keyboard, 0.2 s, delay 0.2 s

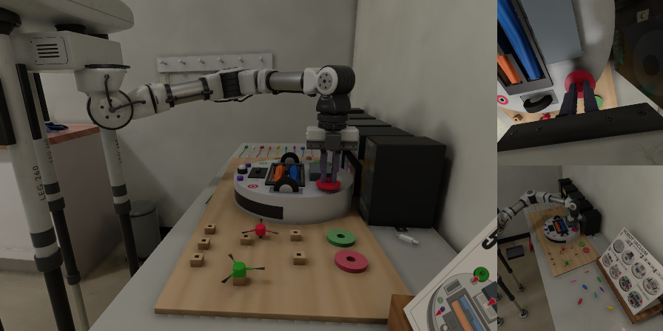R 188 227 638, 0 100 0, 98 0 -18, 12. Base. Camera 339, -1 29 96, 100 2 0

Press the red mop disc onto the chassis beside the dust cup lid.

> f11 x12
